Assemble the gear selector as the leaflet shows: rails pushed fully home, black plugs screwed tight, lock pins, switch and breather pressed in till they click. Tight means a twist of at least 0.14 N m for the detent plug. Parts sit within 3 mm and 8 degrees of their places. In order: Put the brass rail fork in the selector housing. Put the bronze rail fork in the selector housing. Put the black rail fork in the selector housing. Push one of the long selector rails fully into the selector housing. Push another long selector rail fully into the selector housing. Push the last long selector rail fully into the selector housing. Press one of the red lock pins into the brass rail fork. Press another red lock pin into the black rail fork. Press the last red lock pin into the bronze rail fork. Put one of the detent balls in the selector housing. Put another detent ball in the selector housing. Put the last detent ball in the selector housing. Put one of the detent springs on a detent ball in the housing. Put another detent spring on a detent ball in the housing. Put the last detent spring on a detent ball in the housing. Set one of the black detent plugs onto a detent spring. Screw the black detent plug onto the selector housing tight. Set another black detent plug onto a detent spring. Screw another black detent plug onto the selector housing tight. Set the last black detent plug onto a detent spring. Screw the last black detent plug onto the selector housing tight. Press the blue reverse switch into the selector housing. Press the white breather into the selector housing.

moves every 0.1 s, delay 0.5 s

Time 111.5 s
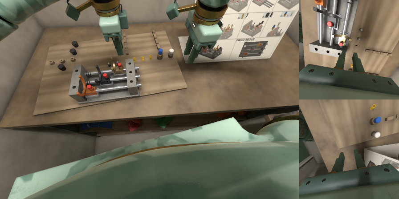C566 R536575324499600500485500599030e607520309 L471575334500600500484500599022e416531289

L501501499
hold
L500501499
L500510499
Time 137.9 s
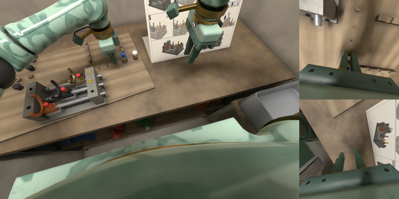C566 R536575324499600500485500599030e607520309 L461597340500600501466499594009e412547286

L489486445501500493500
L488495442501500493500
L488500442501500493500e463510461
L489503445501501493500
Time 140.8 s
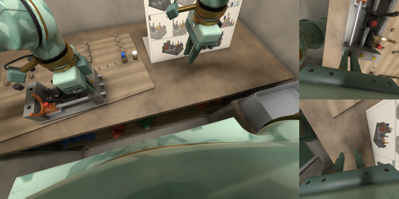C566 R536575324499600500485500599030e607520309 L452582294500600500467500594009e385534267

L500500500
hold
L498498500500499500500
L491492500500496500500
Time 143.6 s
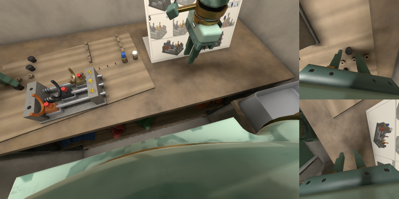C566 R536575324499600500485500599030e607520309 L365593306501600501401501514042e368539234

hold
Le500497501
Le499490500
Le499485500
L500499500e500484501
L500498500e501483502
Le501484502
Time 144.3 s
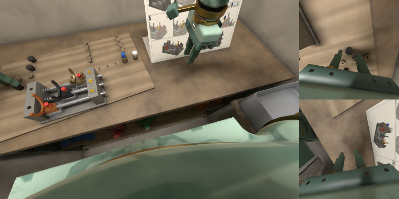C566 R536575324499600500485500599030e607520309 L365593306501600501401501514042e368539234

Le501485501
Le502483504
Le503481504
Le503482504
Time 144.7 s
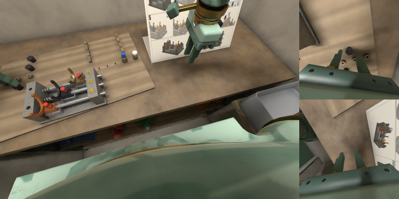C566 R536575324499600500485500599030e607520309 L365593306501600501401501514042e368533234

Le503483505
Le503488504
hold
hold
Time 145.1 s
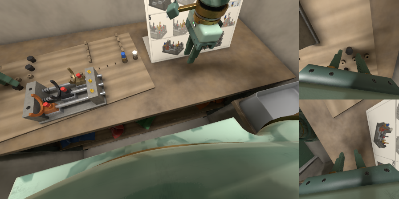C566 R536575324499600500485500599030e607520309 L365593306501600500401501514042e369526235

hold
L499500500500501501500
L499506499500505501500
L500512499500508500500e498512500
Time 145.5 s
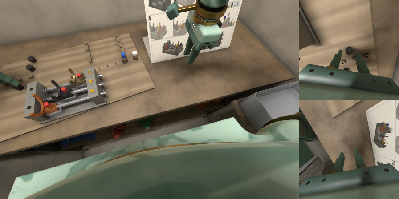C566 R536576324499600500485500599030e607520309 L365593307501600501401501514042e370520236

L500515500500506500500e498514500
L500515500500503500500e498514500
L500508500
hold
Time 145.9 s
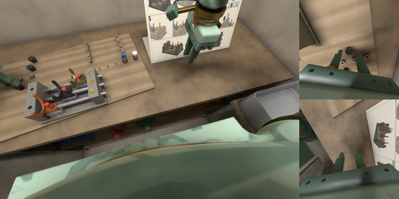C566 R536576324499600500485500599030e607520309 L365594307500600501401500515042e370520237

hold
hold
L500499499500500500460
L500499499500500500460
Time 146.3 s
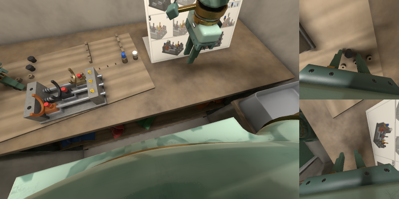C566 R536575324499600500485500599030e607520309 L365599306500600500403500523042e369524237

L500500499500500500477
hold
L501493500500497500500
L503481500500491500500e499499496
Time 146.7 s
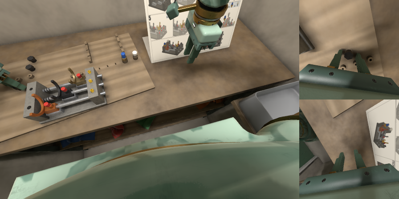C566 R536575324499600500485500599030e607520309 L365600306500600500403500523037e369525237

L511468500500484500500
L522458501500475500500
L536458503500469500500
L548467503500467500500e506481508
L556477504500467499500e508482513
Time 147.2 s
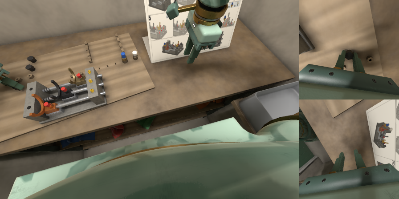C566 R536575324499600500485500599030e607520309 L365599306500600500402500521023e369524237

L560486505500467499500e511481518
L562492505500467499500
L562497504500467499500e516484526
L563499504500467499500e519486530
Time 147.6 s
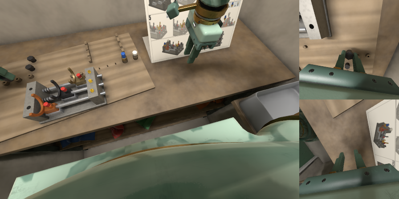C566 R536575324499600500485500599030e607520309 L374583307500600501401500486023e370518235

L563500504500467499500e524481531
L564502504500467499500
L563503504500467499500
L553505504500471499500
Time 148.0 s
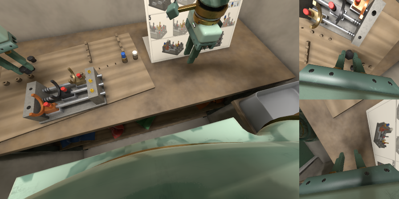C566 R536575324499600500485500599030e607520309 L399576309499600501420500440023e374510242

L539507502501478499500
L524506501501486499500
L510503500
L502500500500499499500
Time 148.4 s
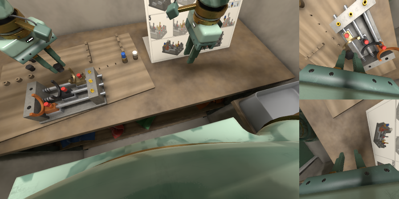C566 R536575324499600500485500599030e607520309 L427576312499600500459500409023e385502256

hold
hold
L501502499
L501505500
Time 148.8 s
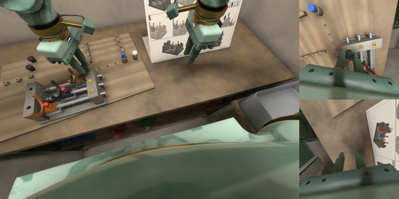C566 R536575324499600500485500599030e607520309 L444579313499600500492500400023e397496266

L500505500
L500504500
hold
L500502500500500500500
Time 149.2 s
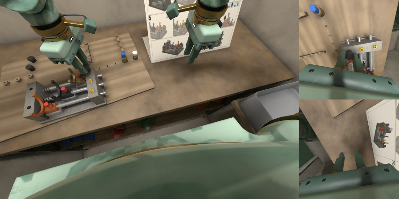C566 R536575324499600500485500599030e607520309 L444579313500600500493500400023e397496266

hold
hold
L500502500500525500500
L500502500500550500500
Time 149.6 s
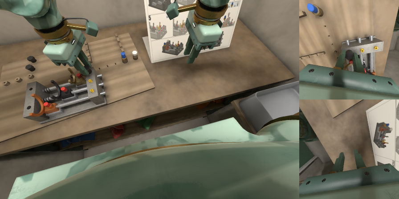C566 R536575324499600500485500599030e607520309 L445581314500600500493500400023e397497267

L500502500500558500500
L500502500500559500500
L500502500500560500500
L501501500500559500500
L501501500500559500500
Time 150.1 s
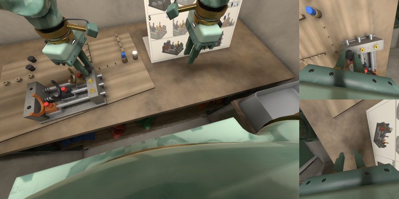C566 R536575324499600500485500599030e607520309 L444581314500600500477500403023e396499267

L501501500500560500500
L501501500500560500500
L501501500500559500500
L501501500500559500500
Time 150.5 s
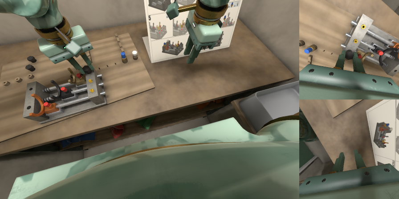C566 R536575324499600500485500599030e607520309 L445581314500600500410500456023e392508268

L501501500500559500500
L501501499500560500500
L501501499500560500500
L501501499500559500500
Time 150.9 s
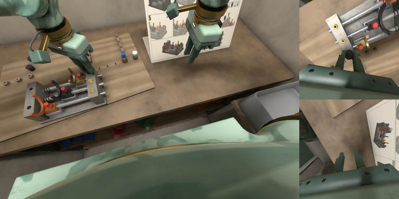C566 R536575324499600500485500599030e607520309 L445581314500600500410500543023e389516269

L500501499500559500500
L500501499500560500500
L500501499500560500500
L500501499500560500500
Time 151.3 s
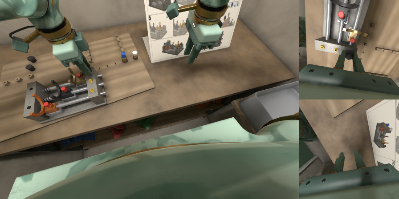C566 R536575324499600500485500599030e607520309 L445581314500600500477500597023e388524270

L500501499500560500500
L500501499500559500500e504523502
L500501499500559500500
L500501500500560500500
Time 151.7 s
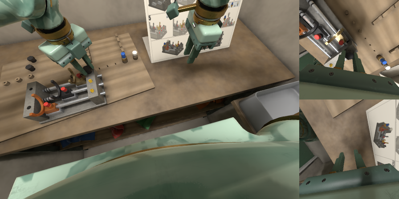C566 R536575324499600500485500599030e607520309 L445581313500600500561500579023e388532270

L500501500500560500500
L500501500500559500500e504513501
L500501500500559500500e502506500
L500500500500560500500
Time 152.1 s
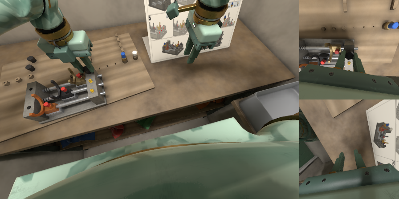C566 R536575324499600500485500599030e607520309 L445581313500600500600500501023e388540271

L500500500500556500500
L500500500500535500500
hold
hold
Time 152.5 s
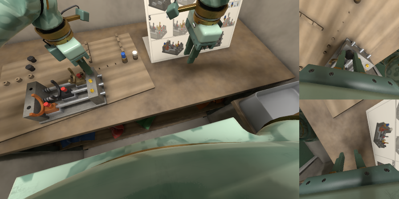C566 R536575324499600500485500599030e607520309 L445581313500600500563500423023e390547271

hold
L500500500500500500513
hold
hold
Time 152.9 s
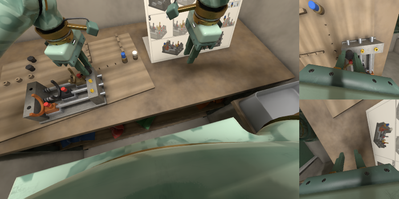C566 R536575324499600500485500599030e607520309 L444581314500600500494500400023e392551271

L500500499
L500500499500487500500
L500499499500463500500
L500499499500447501500
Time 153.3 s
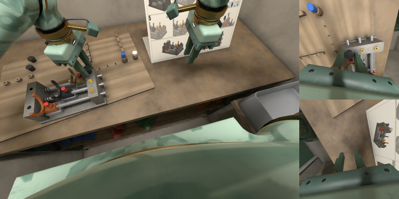C566 R536575324499600500485500599030e607520309 L444581314500600500493500400036e392552272

L501499499500442501500e495482500
L501499499500441500500
L500499499500441500500
L500499499501442500500
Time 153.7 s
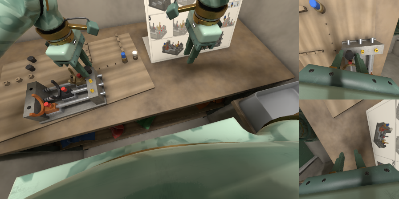C566 R536575324499600500485500599030e607520309 L444581314500600500509500400036e392551271

L501499500501442500500
L501499500500442500500
L500499500500442500500
L500499500500441500500
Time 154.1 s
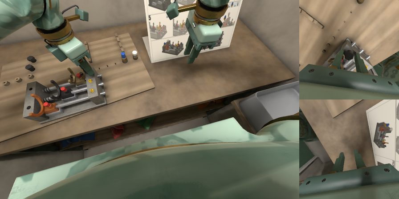C566 R536575324499600500485500599030e607520309 L445581313499600499583500444036e389543271

L501499499500441500500e500485499
L501500500500442500500
L500500500500442500500
L500499500500441500500
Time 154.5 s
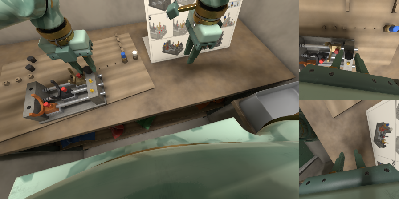C566 R536575324499600500485500599030e607520309 L445581313500600499596501529036e388534270

L500499500500441500500
L500499500500442501500
L500499500500441501500
L500499500501441500500
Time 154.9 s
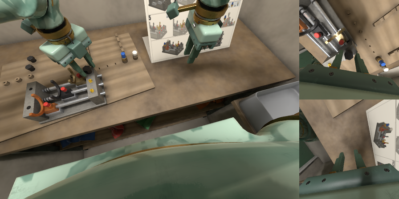C566 R536575324499600500485500599030e607520309 L445581314500600499537500593036e388526270

L499499499501441500500
L499499499500442500500
L500500499500442500500
L500500499500442500500
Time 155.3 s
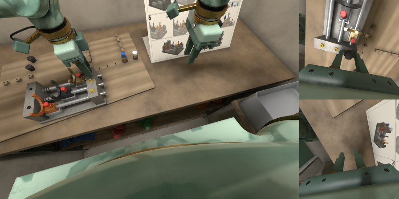C566 R536575324499600500485500599030e607520309 L445581314500600500451500587036e389518269

L500499499500442500500
L500499499500441500500
L500499499500441500500
L500499500501441500500e507487498
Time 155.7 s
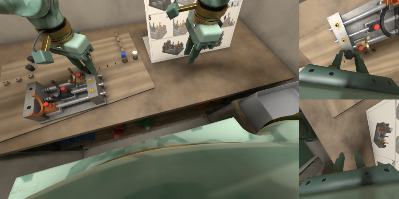C566 R536575324499600500485500599030e607520309 L445581314499600500401499515036e391510268

L500499499501441500500
L499500499500455500500
L500499499500479500500
hold
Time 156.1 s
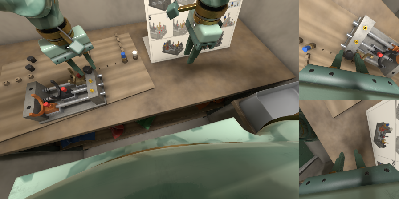C566 R536575324499600500485500599030e607520309 L445581313499600499427499432036e396501268

L500500499500500500500
hold
L500499500500500500464
L500499500
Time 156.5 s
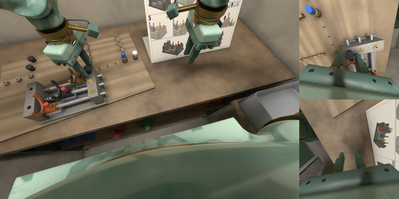C566 R536575324499600500485500599030e607520309 L445581314499600500491499400036e400495267

hold
hold
L500500500500514500500
L500500500500538500500
L500500500500553500500
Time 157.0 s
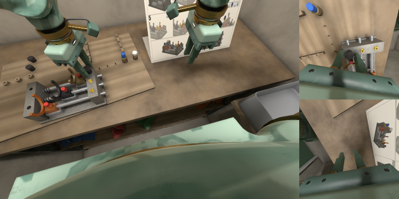C566 R536575324499600500485500599030e607520309 L445581313500600499493499400023e400494267

L500500500500558500500
L500500500500558500500
L500500500500559500500
L500500500500559500500
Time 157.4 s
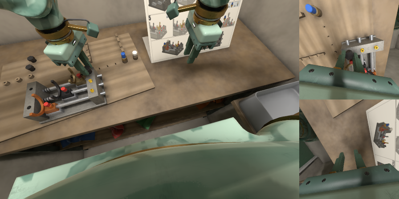C566 R536575324499600500485500599030e607520309 L445581314499600499484499401023e399495267

L500500500499558500500
L500500500499559500500
L500500500500559500500
L500500500500558500500
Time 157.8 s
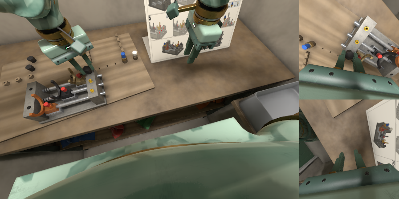C566 R536575324499600500485500599030e607520309 L445581314499600500416500446023e394504268

L500500500499558500500
L500500500499559500500
L500500500500559500500
L500500500500559500500
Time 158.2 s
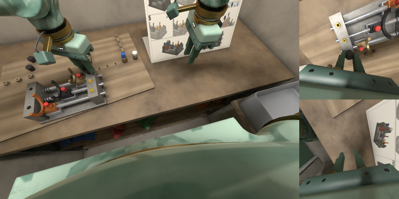C566 R536575324499600500485500599030e607520309 L445581314500600500406500533023e390513269

L500500500500559500500
L500500500500559500500
L500500500499559500500
L500500500499559500500
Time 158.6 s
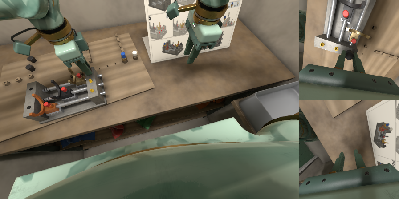C566 R536575324499600500485500599030e607520309 L445581314500600500466500594023e388521269

L500500500500558500500
L500500500500558500500
L500500500500559500500
L500500500500559500500e504522502
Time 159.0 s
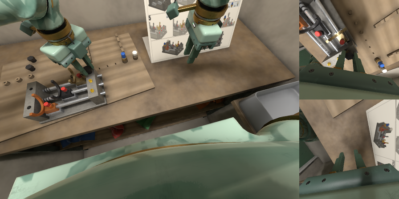C566 R536575324499600500485500599030e607520309 L445581313500600500553500585023e388529270

L500500500500559500500
L500500500500559500500
L500500500500559500500
L500500500499559500500e505512502
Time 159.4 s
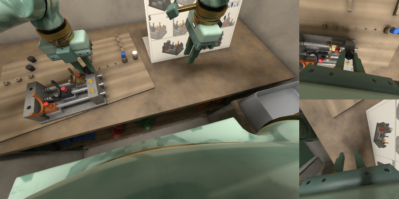C566 R536575324499600500485500599030e607520309 L445581313500600500599500512023e388537270

L500500500499559500500
L500500500500545500500
L500500500500521500500
hold
